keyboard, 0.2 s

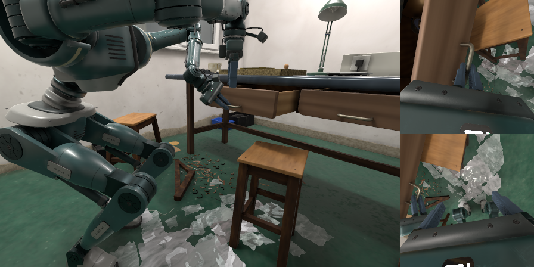R 105 29 646, 0 100 0, -10 0 -100, 110. L 123 141 850, 76 65 9, -54 70 -46, 10. Camera 768, 0 31 95, 100 -1 0

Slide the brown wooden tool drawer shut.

L> z14
